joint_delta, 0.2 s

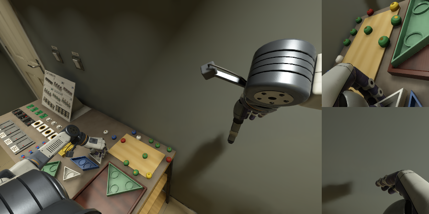R joints 115 20 -91 114 -101 93 -82, 469 5 467, 0 0 -100, 100 -9 0, 96, tips 15 -12 123, 21 106 124, 4 106 125, -13 107 122, -28 104 102. L joints -17 53 15 67 97 -68 -90, 346 574 27, 0 0 -100, -69 73 0, 0, tips 15 -40 124, 25 -51 126, 5 -52 125, -10 -40 63, -21 -39 58. Torso joints 827. Base. Camera 124 45 750, 67 40 -62, 51 -86 0

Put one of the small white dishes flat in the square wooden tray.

R500501500501500500501500 L464517532544507493531500t506459474i492522488m498521486r500500497l501500498 B500500500
